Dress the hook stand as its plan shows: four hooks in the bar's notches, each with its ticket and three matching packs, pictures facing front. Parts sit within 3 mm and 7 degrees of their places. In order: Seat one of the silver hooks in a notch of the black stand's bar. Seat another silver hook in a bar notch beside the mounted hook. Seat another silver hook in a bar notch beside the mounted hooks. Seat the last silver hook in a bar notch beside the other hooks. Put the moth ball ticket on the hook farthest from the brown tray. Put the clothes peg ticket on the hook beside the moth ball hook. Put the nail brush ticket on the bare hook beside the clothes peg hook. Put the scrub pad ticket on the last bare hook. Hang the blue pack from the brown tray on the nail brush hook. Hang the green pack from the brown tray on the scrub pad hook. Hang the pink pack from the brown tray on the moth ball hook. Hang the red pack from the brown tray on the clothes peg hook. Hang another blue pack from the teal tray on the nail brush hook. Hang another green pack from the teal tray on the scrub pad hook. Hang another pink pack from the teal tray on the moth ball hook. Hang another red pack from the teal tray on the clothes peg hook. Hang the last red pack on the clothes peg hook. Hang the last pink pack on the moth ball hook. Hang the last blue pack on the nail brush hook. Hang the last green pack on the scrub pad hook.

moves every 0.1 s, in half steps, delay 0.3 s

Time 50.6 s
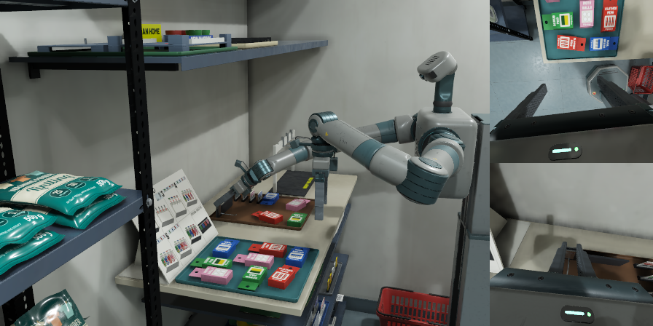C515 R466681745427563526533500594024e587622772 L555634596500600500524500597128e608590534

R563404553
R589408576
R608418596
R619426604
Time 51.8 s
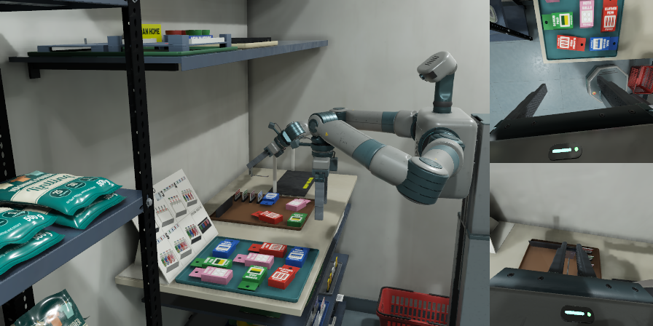C515 R507645781427563525533500595024e617601824 L555634596500600500524500597128e608591534

R616446620498500498500
R609446625e649476571
R597442633e646474558
R583442640500498498500e640478547
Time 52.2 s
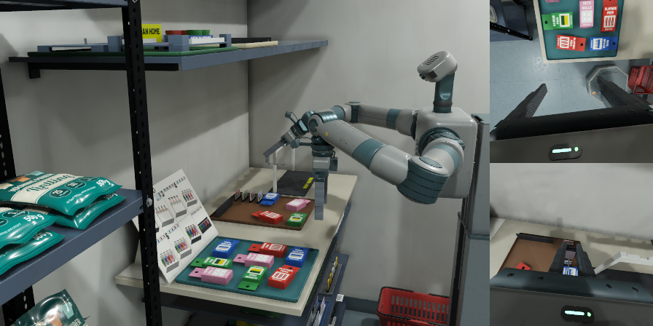C515 R524638797427563525533500595024e633598836 L556634596500600500524500597128e608590534

R554444643e612482532
R524448639
R494462617
R475472587
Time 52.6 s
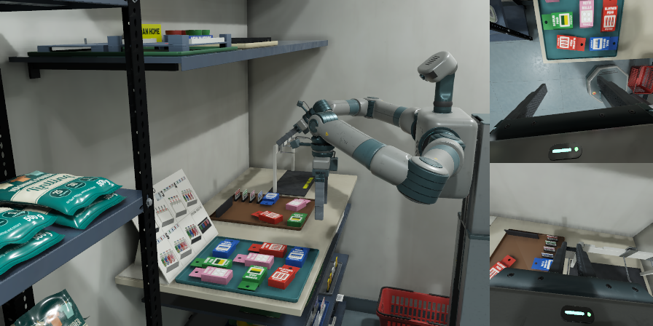C515 R539629818427564524532500595024e657594847 L556634596500600500524500597128e608590534

R476484552
hold
hold
R502496500
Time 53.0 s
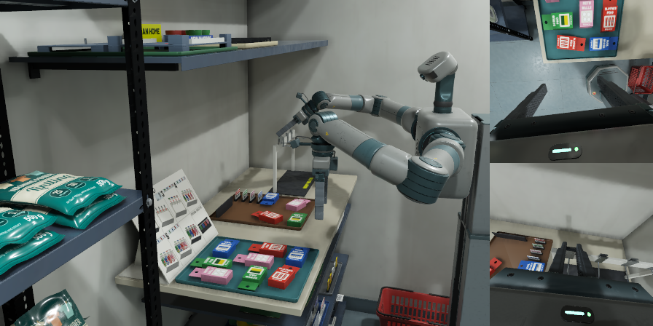C515 R538624836428565524531500595024e667592849 L556634597500600500524500597128e608590534

hold
hold
hold
hold
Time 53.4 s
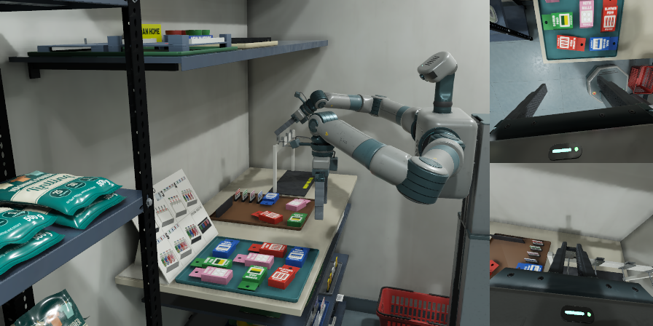C515 R537623838427564524532500595024e666592849 L556634597500600500524500597128e608590534

R501498496
hold
hold
hold
R502498498
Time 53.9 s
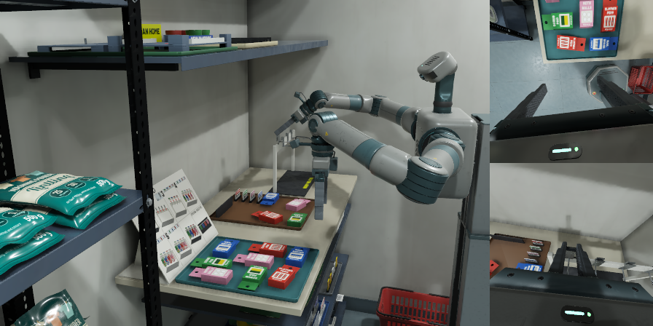C515 R537623838427564524532500595024e666592849 L555634597500600500524500597128e608590534

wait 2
R502500498
R502506500
R502510500
R502512500
R502512500
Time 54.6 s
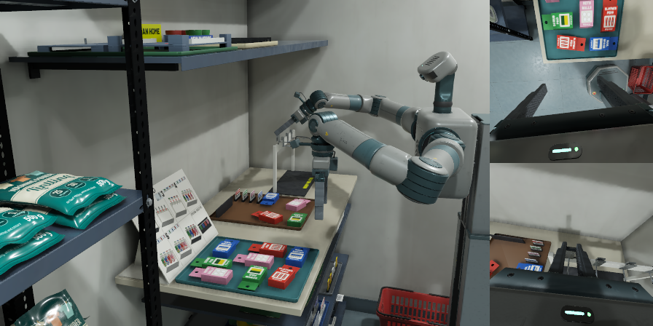C515 R537623837427564524532500595024e665592849 L556634597500600500524500597128e608590534

R502512498
R502514498
R502514498
R502514500
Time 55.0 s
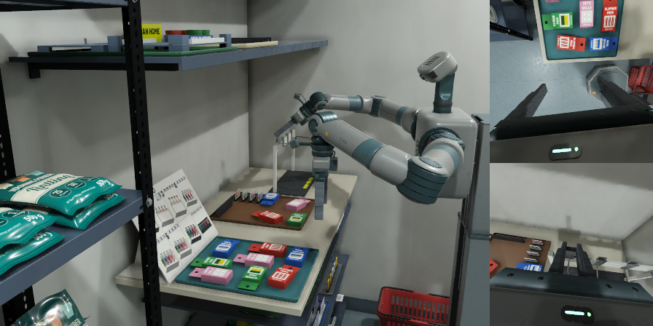C515 R537625838427564524532500595024e666593849 L556634597500600500524500597128e608590534

R502512500
R504514501
R504514501
R504514501
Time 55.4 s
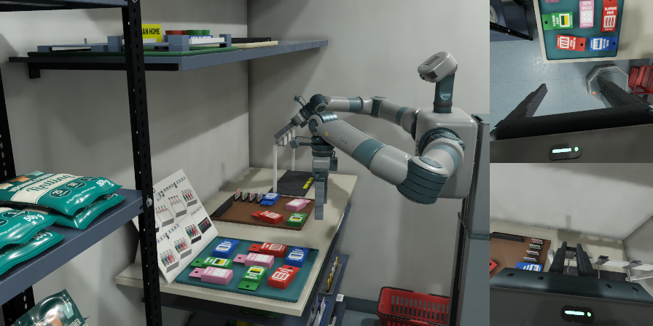C515 R537628837427564524532500595024e666594849 L556634597500600500524500597128e608590534

R502512500
R502512498
R502512498
R502510498
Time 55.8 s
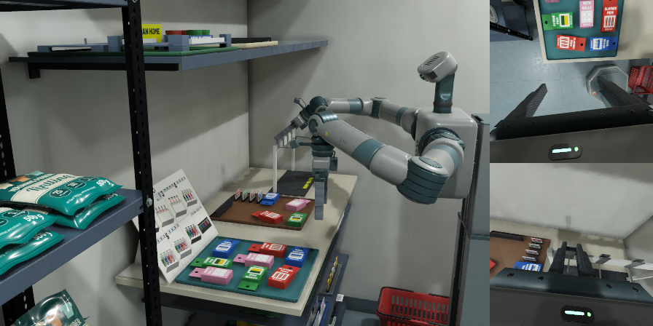C515 R537631838427564524532500595024e666595849 L556634597500600500524500597128e608590534

hold
R502502500
R502500500500500502517
hold
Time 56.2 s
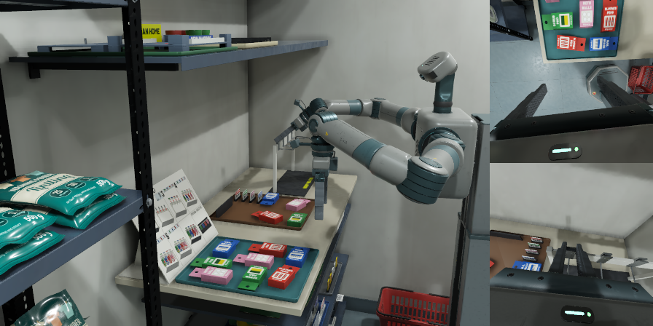C515 R537632837427564524532500595024e666596849 L556634597500600500524500597128e608590534

hold
hold
hold
hold
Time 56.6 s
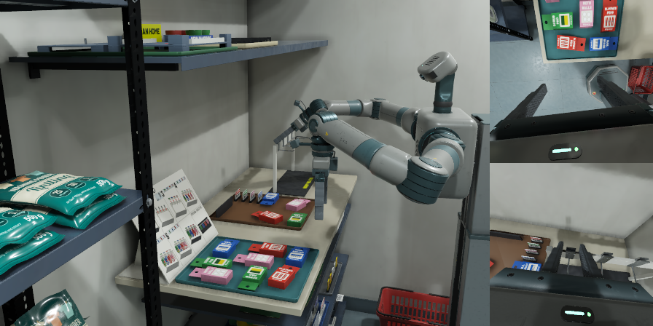C515 R537633838427564524532500595041e666596849 L556634597500600500524500597128e608590534

hold
hold
R504498501
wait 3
R509472496
R509448487500500500535
R490436457e465474491
R463448426498500498500e423470479
R432482395497502493500e382474465
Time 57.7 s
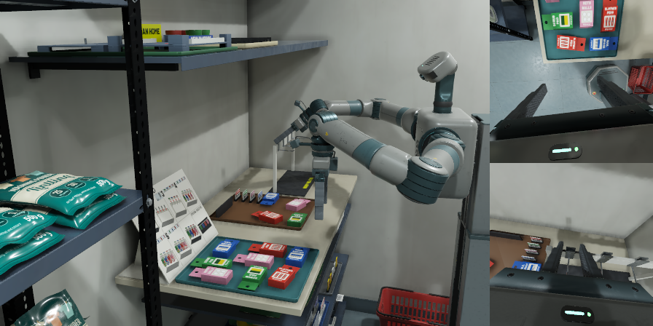C515 R537632838427564524532500595041e667595849 L555634597500600500524500597128e608590534

R413516382498502491500
R405550378498502489500
R408576385496500489500
R420602399496500489500
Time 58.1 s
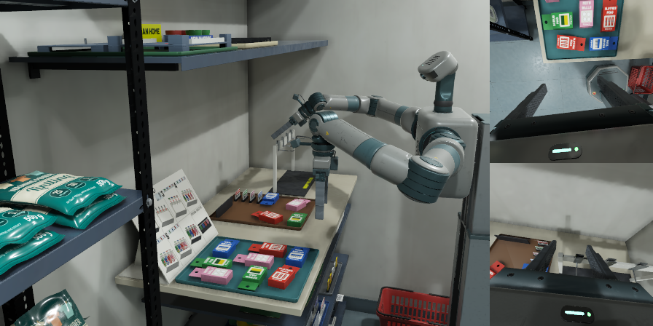C515 R531625826428566524532501595076e652591845 L556634597500600500524500597128e608590534

R433622414496500489500e395542441
R448642431496502489500
R458652443496502489500
R469656458496502489500
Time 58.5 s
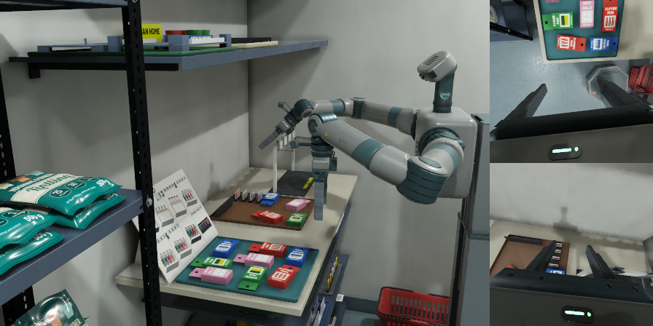C515 R516637808433571523532500595076e632596836 L555634596500600500524500597128e608590534

R479650470498500491500e457570461
R487628481e471560470
R494598487
R499558494
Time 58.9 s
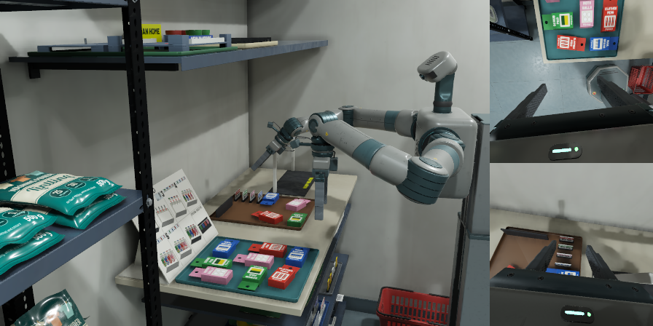C515 R509659800438575522534500594076e624603830 L555634596500600500524500597128e608590534

hold
hold
hold
hold
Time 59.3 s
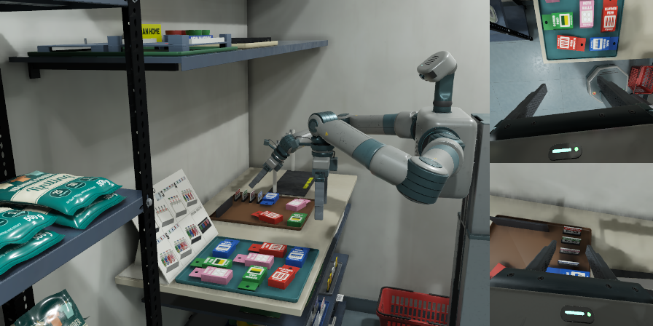C515 R507677797439576522533500594076e620612826 L555634596500600500524500597128e608590534

hold
hold
R501498504
hold
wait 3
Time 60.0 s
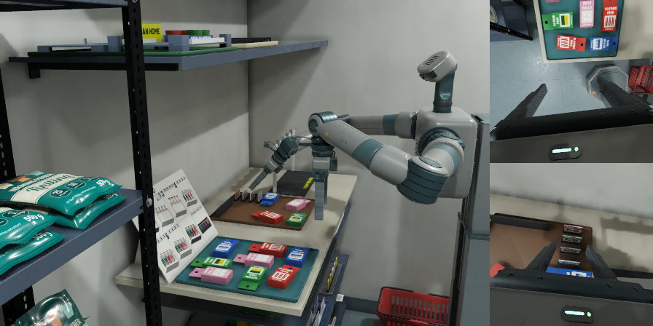C515 R507678797439576522533500594076e620612826 L555634596500600500524500597128e608590534

R498514502498500500500
R493532503
R489544504
R487544506
R489538506
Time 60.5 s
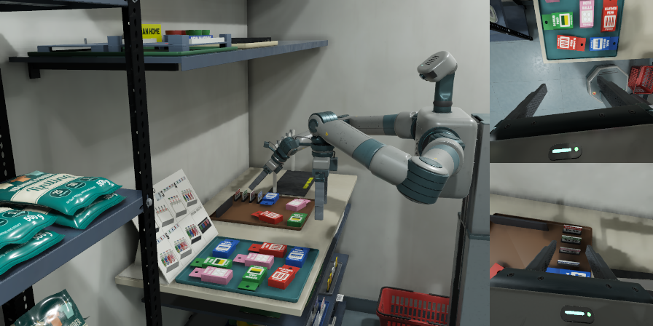C515 R506680797439577521533500594076e620613825 L556634596500600500524500597128e608590534

R491530504
R495522503
hold
hold
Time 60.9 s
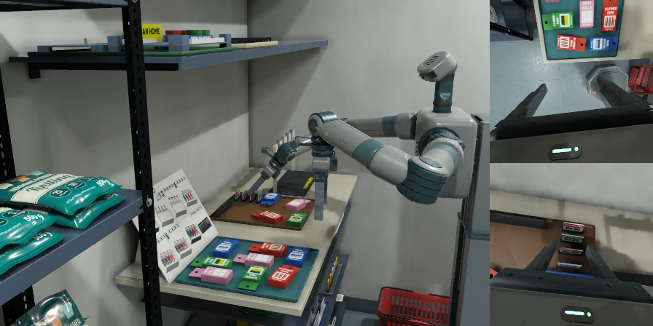C515 R504686798439577521533500594076e619616824 L555634596500600500524500597128e608590534

R502498500500500500497
hold
R502498500500500500497
hold
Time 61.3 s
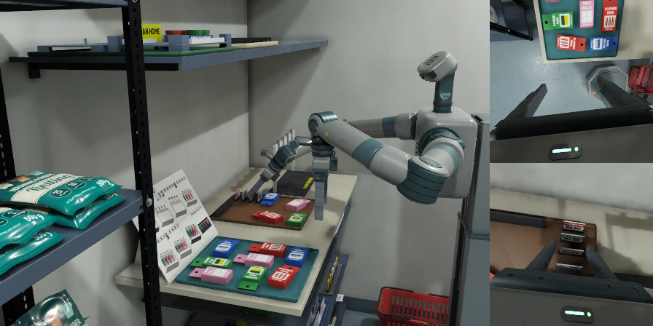C515 R503688798439577521533500594073e618618823 L555634596500600500524500597128e608590534

R502498500500500500497
hold
R504498501500500500497
hold
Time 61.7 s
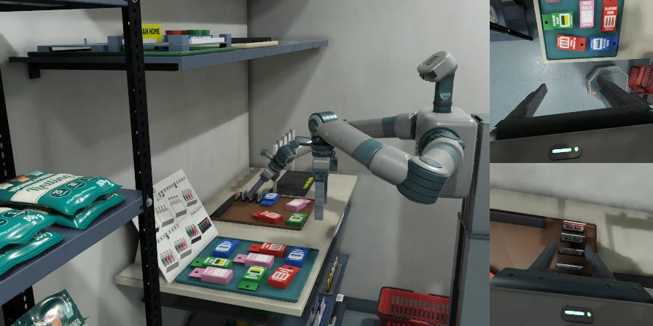C515 R503688798440577521533500594067e618618823 L555634596500600500524500597128e608590534

R504498501500500500497
hold
R502498502500500500497
hold
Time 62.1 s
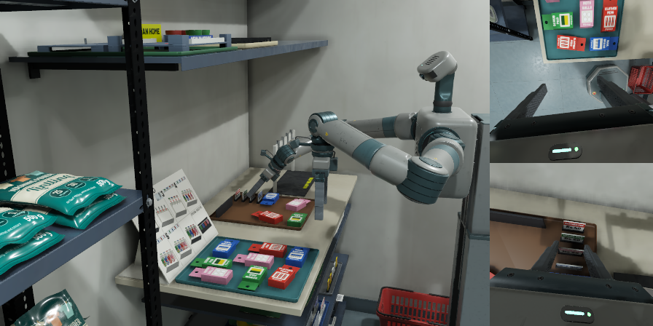C515 R503688798440577521533500594061e618618823 L555634596500600500524500597128e608590534

R502498500500500500497
R502498500
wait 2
R504470503
R503438505e500464508
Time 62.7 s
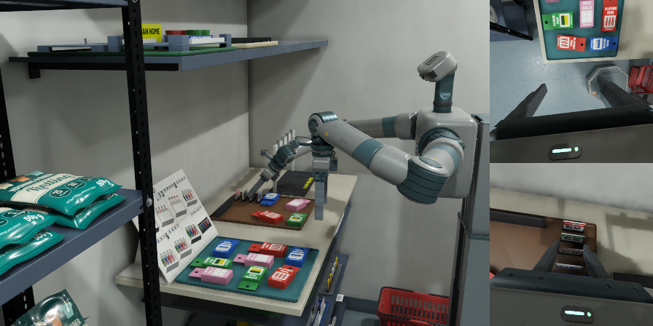C515 R503688798440577521533500594059e618618823 L555634596500600500524500597128e608590534

R508396514e505442517
R514368523e516430525
R520350534e525422531
R524342543e530418532
R530340555
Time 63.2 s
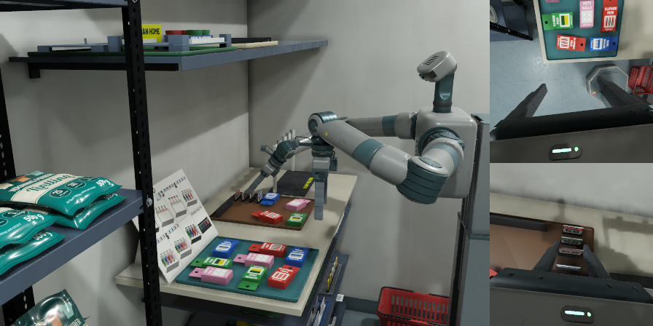C515 R504678799440577521533500594059e619611826 L555634596500600500524500597128e608590534

R535344564500498500500
R542352577
R550364591
R557376605
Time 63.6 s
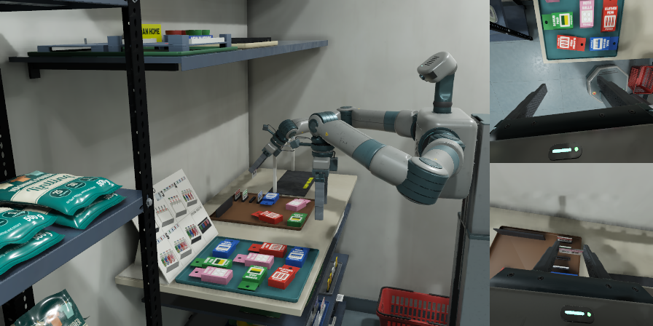C515 R507657805439577521533500594059e623601830 L555634596500600500524500597128e608591534

R561386616
R566396623e576462537
R567404629e573466532
R571412632e574474530
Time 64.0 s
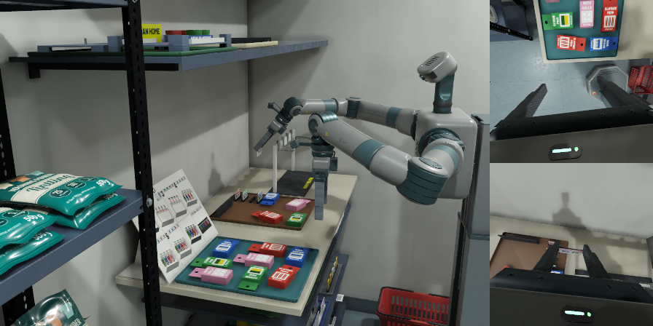C515 R515632821439577521532500595059e637590838 L555634596500600500524500597128e608591534

R572418634e568478525
R573424638500500500500
R575428641
R577438643
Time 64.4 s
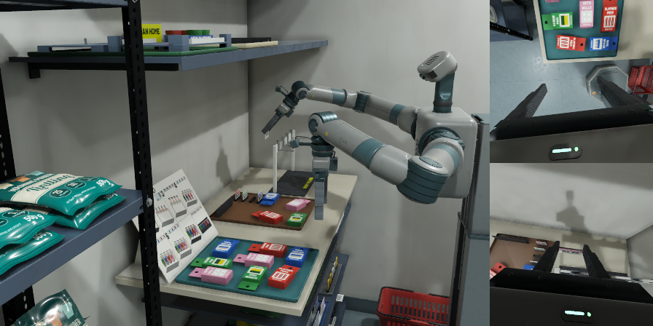C515 R524618838439577521532500595059e646586842 L556634596500600500524500597128e608590534

R577446643
R578462645
R580478648
R580508648
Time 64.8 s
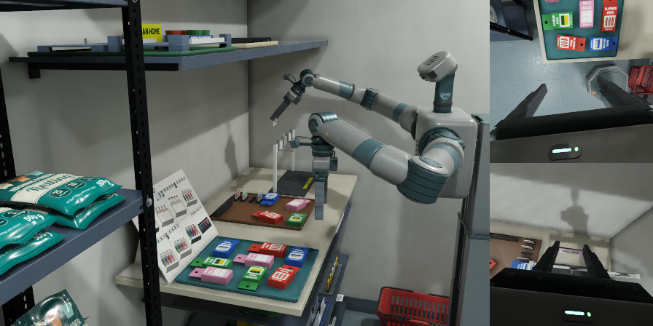C515 R536607861439577520532500595059e657583846 L556634597500600500524500597128e608590534

R577536643
R568568625502500500500
R558586603e531526510
R541588573
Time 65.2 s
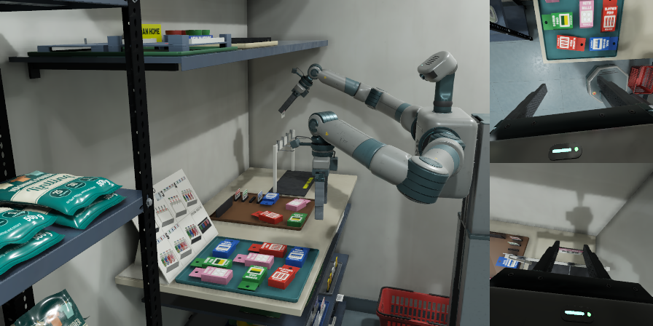C515 R548602885439577520532501595059e664584848 L556634597500600500524500597128e608590534

R529576550
R517550526
hold
hold
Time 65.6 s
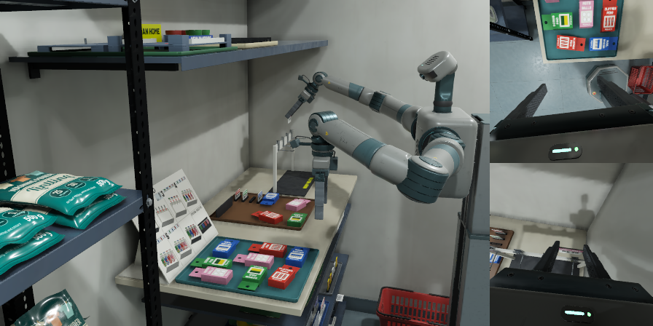C515 R557615903439577520532500595059e670588849 L556634597500600500524500597128e608590534

hold
hold
hold
hold
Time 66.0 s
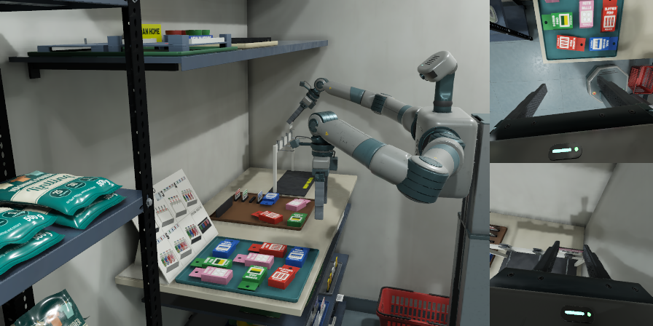C515 R559621906439577520532500595059e671590850 L556634597500600500524500597128e608590534

R501498496
hold
hold
R503496496
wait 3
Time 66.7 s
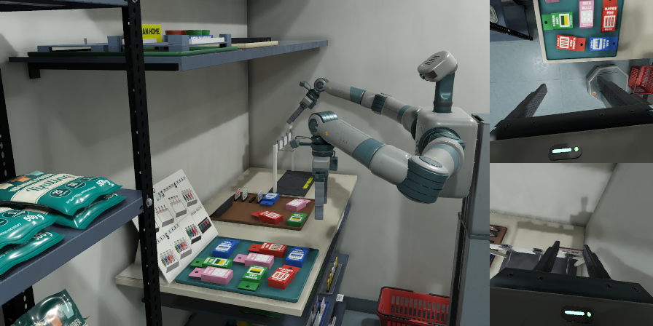C515 R559622906439577521532500595059e671590850 L556634597500600500524500597128e608590534

R502500498500500502500
R503504496501498504500
R505508497501498506500
R505510497
R505510497
R504512499
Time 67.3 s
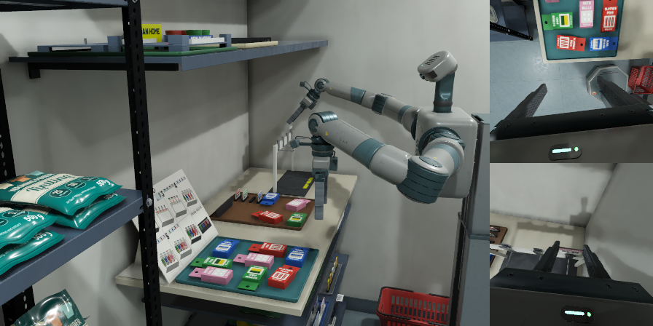C515 R559622906438576520531500595059e673591850 L555634597500600500524500597128e608590534

R502512498
R502512498
R503510496
R503508496
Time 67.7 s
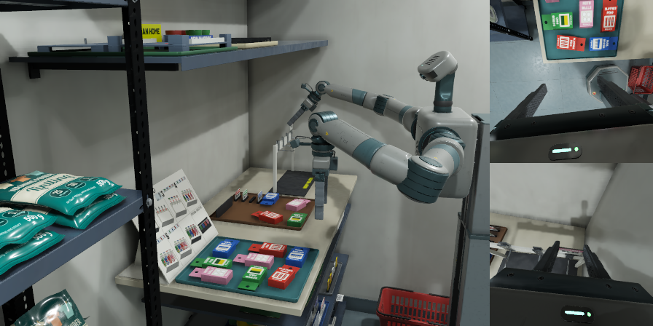C515 R560624906437575520531500595059e675592850 L556634597500600500524500597128e608590534

R503504496
R502502498500500500518
hold
hold
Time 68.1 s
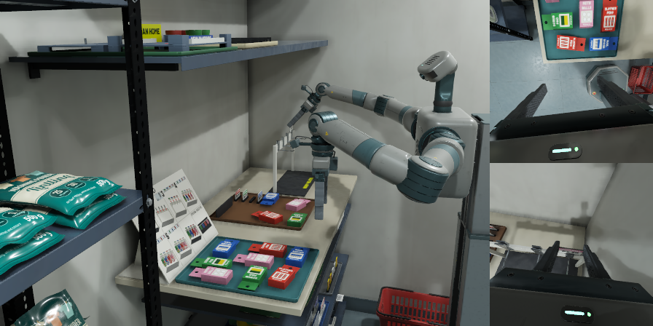C515 R560626906437575520531500595059e675593850 L556634597500600500524500597128e608590534

hold
hold
hold
R507472495
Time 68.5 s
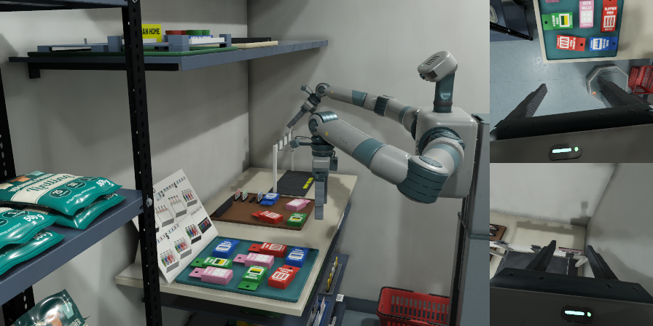C515 R560627906437575520531501595077e675593850 L556634597500600500524500597128e608590534

R508450491
R492434470
R470436445
R438456417
R416478396
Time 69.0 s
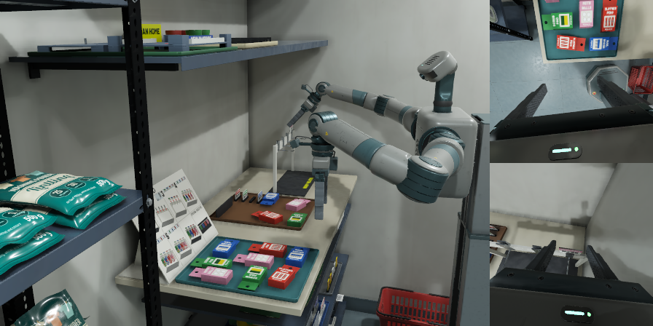C515 R560623905437575520531501595077e675591850 L556634597500600500524500597128e608590534

R400498385
R394510382
R392516382e418492480
R394522382500500500500
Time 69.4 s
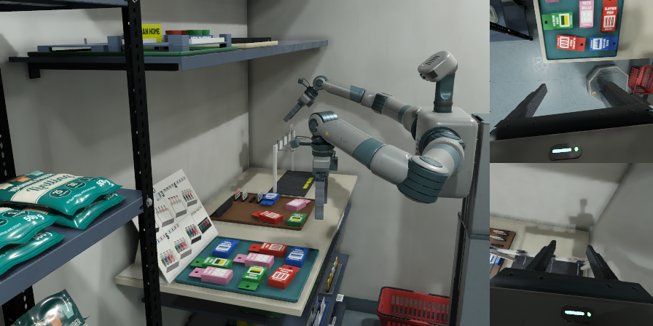C515 R553616895437575520531501595077e671590850 L556634597500600500524500597128e608590534

R394524382
R394528382500502498500
R394530382
R394534382
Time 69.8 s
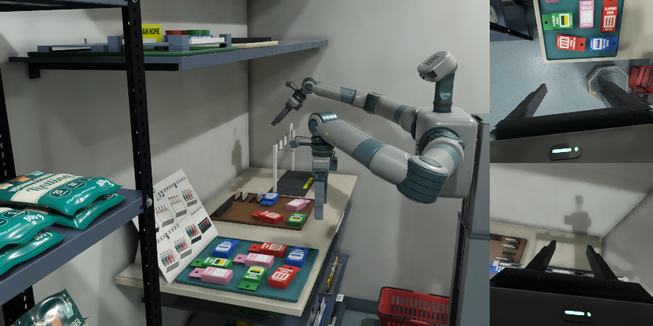C515 R533619874437575521531500595077e655589846 L556634597500600500524500597128e608590534

R398538383
R402544384
R406552384e403512443
R410562383500500500500
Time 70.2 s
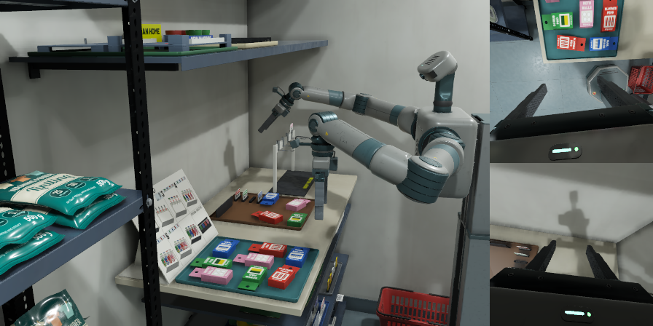C515 R515625855438576521532500595077e639589839 L555634597500600500524500597128e608590534

R418572385
R428582386
R437594390500500500500
R451604395
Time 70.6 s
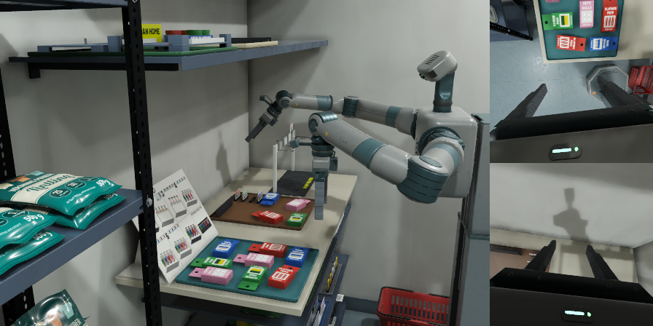C515 R500633836439576521532500595077e624592830 L555634596500600500524500597128e608590533

R466616402
R479624408
R495628422e470562466
R505624434500500500500
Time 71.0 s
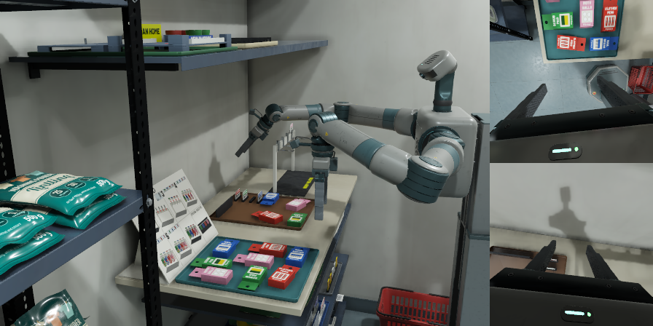C515 R489649819439576521533500595077e613599821 L555634596500600500524500597128e608590533

R513604452
R515580464
R512548480
hold
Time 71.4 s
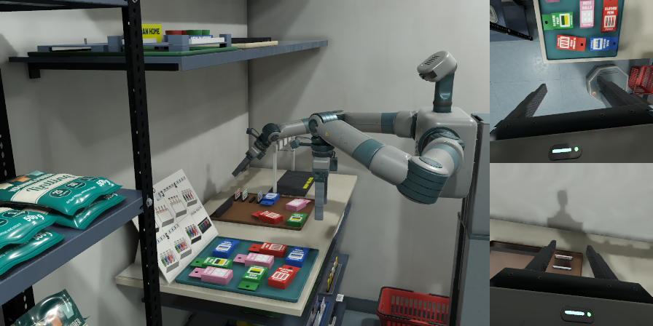C515 R487670806439576522533499594077e610609817 L555634596500600500524500597128e608590534

hold
hold
hold
hold
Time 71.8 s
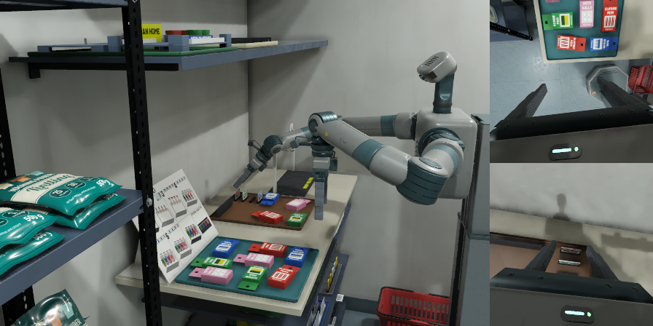C515 R489678802439576521533499594077e610612816 L555634596500600500524500597128e608590534

hold
R503498505
R505498505
hold
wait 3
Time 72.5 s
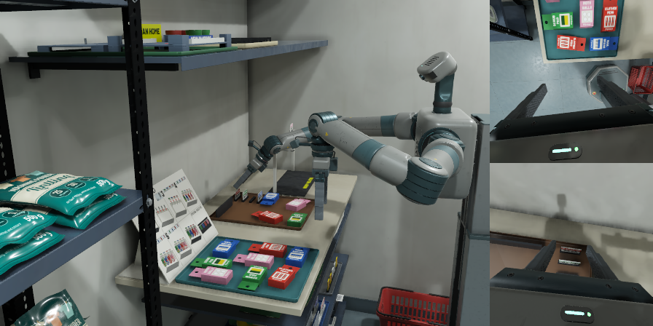C515 R489678803439576521533499595077e610612816 L555634596500600500524500597128e608590534

R497516504
R491532506
R486544508498500500500
R486544508
R487538506
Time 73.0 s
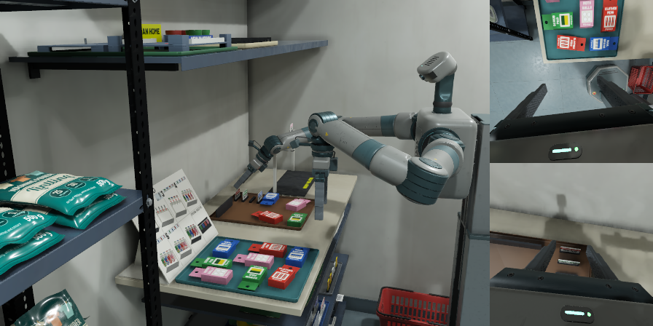C515 R489678803439576521533500595077e610612816 L555634596500600500524500597128e608590534

R491532506
R495520503
hold
hold
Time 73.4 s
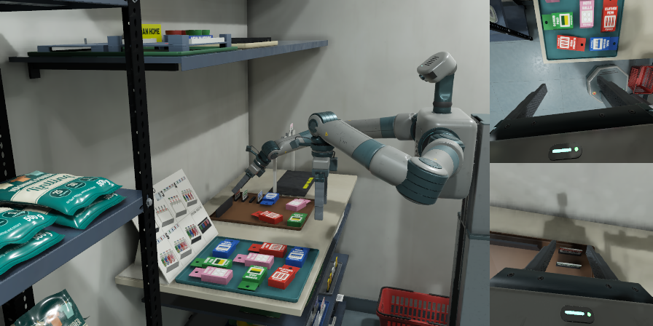C515 R486686804440577521533500595077e608617813 L555634596500600500524500597128e608590534

R504500503500500500497
hold
R502498502500500500497
R502498500
